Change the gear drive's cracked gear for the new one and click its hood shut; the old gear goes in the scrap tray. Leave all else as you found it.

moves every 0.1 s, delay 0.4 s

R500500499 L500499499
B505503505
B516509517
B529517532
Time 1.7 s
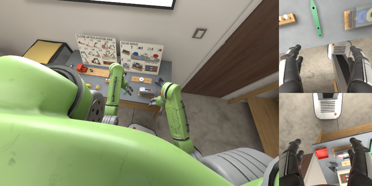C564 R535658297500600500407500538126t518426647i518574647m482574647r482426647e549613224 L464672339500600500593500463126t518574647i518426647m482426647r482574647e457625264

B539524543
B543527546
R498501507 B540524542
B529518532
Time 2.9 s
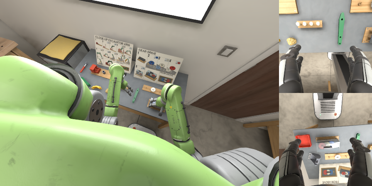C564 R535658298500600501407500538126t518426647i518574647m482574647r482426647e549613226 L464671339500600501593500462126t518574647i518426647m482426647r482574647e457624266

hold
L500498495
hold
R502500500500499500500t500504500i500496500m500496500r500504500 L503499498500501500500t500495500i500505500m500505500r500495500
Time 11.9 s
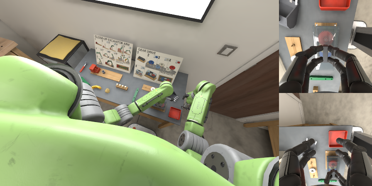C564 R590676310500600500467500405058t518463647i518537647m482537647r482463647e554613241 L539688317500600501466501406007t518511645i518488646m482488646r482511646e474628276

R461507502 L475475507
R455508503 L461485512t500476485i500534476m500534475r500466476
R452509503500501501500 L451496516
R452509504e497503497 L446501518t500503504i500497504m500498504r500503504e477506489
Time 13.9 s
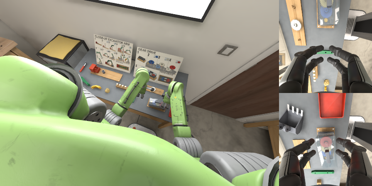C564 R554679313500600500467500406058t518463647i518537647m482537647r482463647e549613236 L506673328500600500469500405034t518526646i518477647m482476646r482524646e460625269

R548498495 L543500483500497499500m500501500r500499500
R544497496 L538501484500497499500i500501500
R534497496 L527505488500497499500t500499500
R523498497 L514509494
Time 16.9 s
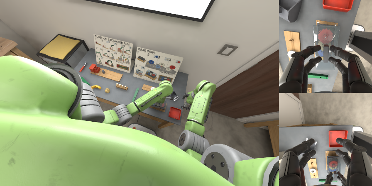C564 R590675310500600500466500406058t518463647i518537647m482537647r482463647e555612242 L537686317500600500477500403021t518518646i518481646m482483647r482516647e472626275

Lt500501500i500505500m500501500
Lt500501499i500506499
Lt500492497i500509496m500509496r500492497
Lt500479491i500525488m500526487r500474488
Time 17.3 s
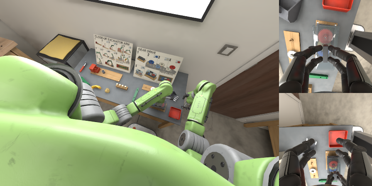C564 R590675310500600500466500406058t518463647i518537647m482537647r482463647e555612242 L537686317500600500477500403013t518514647i518485647m482486647r482515647e472626276

Lt500469483i500538475m500539474r500461475
Lt500467479i500542469m500543468r500458470
L499499499t500468480m500543469r500459471
L499493500
R498500500 L499485500i500542470e501499500
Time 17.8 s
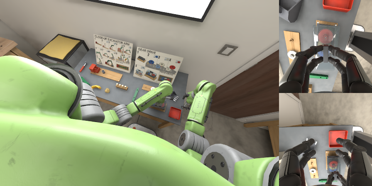C564 R590675310500600500466500406058t518463647i518537647m482537647r482463647e555612241 L537686316500600500477500403008t518512646i518488646m482488646r482512646e472626275

R492501500 L500475500500501500500e501496501
R483502500 L497470500e501494501
R471505501 L484473505500502500500e493494498
R461507502 L468482510500503500500
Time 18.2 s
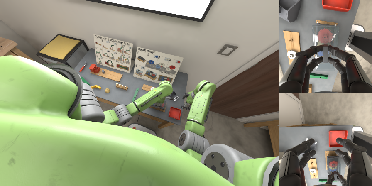C564 R590675310500600500466500406058t518463647i518537647m482537647r482463647e555612242 L537685316500600500477500403007t519511646i518488646m482489646r482512646e472625275

R455508503 L457491515500503500500
R452509502 L451497518500502500500
R451509503 L449500518500502501500
R453510503 L450500518500503501500
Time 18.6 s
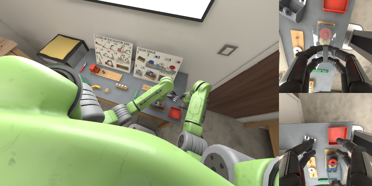C564 R581678311500600500466500406058t518463647i518537647m482537647r482463647e552613239 L533675318500600500475500403007t519511646i518488646m482489646r482512646e468624274

R460512503 L451501518
R468516502 L451501518501502501500
R479517502 L454500517501503501500
R488515502e499503501 L458500515e497506496
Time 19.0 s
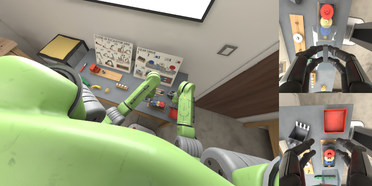C564 R562681313501600500466500406058t518463647i518537647m482537647r482463647e549616236 L513673325501600500471500404007t519511646i518488646m482489646r482512646e461625270

R495509500 L467500511500502501500
L477500507
L488499504
hold
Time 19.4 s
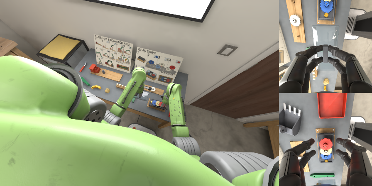C564 R550688314500600500466500406058t518463647i518537647m482537647r482463647e548618237 L493674333501600500468500405007t519511646i518488646m482489646r482512646e457626266

hold
hold
hold
hold
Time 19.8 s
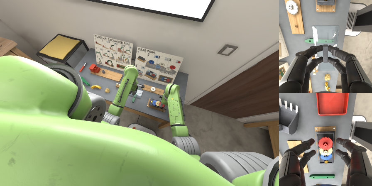C564 R549689314500600500466500406058t518463647i518537647m482537647r482463647e548618237 L485673336500600500466500406007t519511646i518488646m482489646r482512646e457626266

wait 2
R500504499t500505500i500495500m500495500r500505500
R500509499500499500500
R500512499t500505500i500495500m500495500r500505500
R500512500t500505500i500494500m500494500r500506500
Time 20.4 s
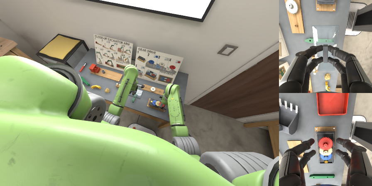C564 R549689314500600500466500406058t518463647i518537647m482537647r482463647e548618237 L485673336500600500467500406007t519511646i518488646m482489646r482512646e457626266

R499510499t500505500i500494500m500494500r500506500
R499506499t500505500i500494500m500494500r500506500
Rt500505500i500494500m500494500r500506500
Rt500505500i500494500m500494500r500506500
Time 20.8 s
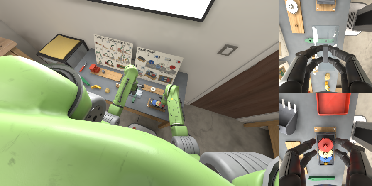C564 R549693314500600500467500406048t518469647i518532647m482532647r482468647e548619238 L485673336500600500467500406007t519511646i518488646m482489646r482512646e457626266

Rt500505500i500494500m500499500r500502500
Rt500505499i500494499r500501499
Rt500505500i500494500m500500499
Rt500501500i500498499m500497499r500503499
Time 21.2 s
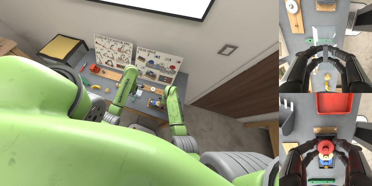C564 R549695314500600500467500405034t518475647i518525647m482526647r482474647e548620238 L485673336500600500467500406007t519511646i518488646m482489646r482512646e457626266

Rt500503499i500493498m500491498r500509498
Rt500506498i500489496m500487497r500513497
R500498499r500512497
R500491499i500491497m500489497
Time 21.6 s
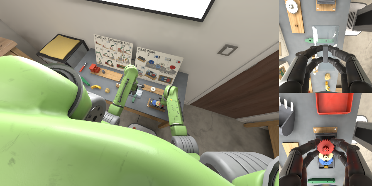C564 R549695314500600500467500406025t518480647i518521647m482527647r482474647e548620238 L485673336500600500467500406007t519511646i518488646m482489646r482512646e457626266

R500482501t500505498
R501479511
R502482524t500505498i500490497m500488497
R502492539t500506498r500512497 L500499499
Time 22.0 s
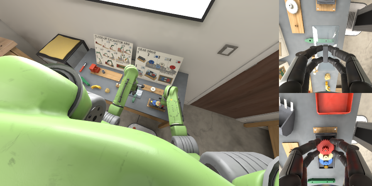C564 R549695314500600500467500405023t519480646i518519646m482525647r482476647e548619238 L485673336500600500467500406007t519511646i518488646m482489646r482512646e457626266

R502502551i500489496m500488496
R502507557t499507498i500488496m500487496r500513496
R502509556t499508497i500487495m500486495r500515495 Lt500469481i500543469m500542470
R502515546m500486496
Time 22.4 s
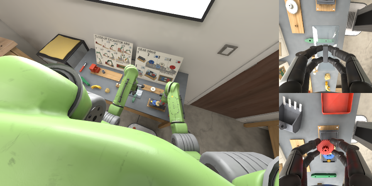C564 R549688321500600500467500406023t519481646i518520646m482524647r482476647e549617248 L485673336500600500467500406007t519511646i518488646m482489646r482512646e457627267

R501522533i500488496
R501525517
R500521506
R500513499
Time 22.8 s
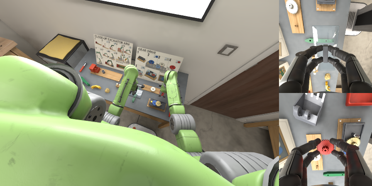C564 R550691344500600499467499405022t519481646i518519646m482524646r482476647e549614271 L485673336500600500467500406007t519511646i518488646m482489646r482512646e457626265

hold
hold
R500500499501500500500
hold
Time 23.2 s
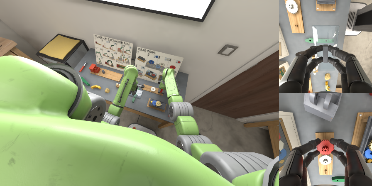C564 R551701351500600499467499406022t519481646i518519646m482524646r482476647e549614278 L485673335500600500467500406007t519511646i518488646m482489646r482512646e457626265

hold
R500500500
R500502501
R500503501
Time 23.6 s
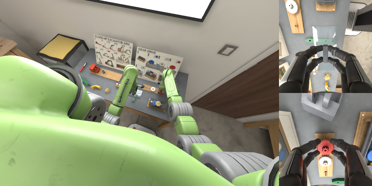C564 R551701351500600500467500406022t519481646i518519646m482524646r482476647e549615277 L485673336500600500467500406007t519511646i518488646m482489646r482512646e457626266

R500504499
R500503499
R500504498
R500502499
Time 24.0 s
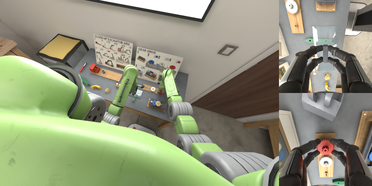C564 R551703352500600500467500405022t519481646i518519646m482524646r482476647e549615278 L485673336500600500467500406007t519511646i518488646m482489646r482512646e457626266

hold
hold
R500504499
R500508499
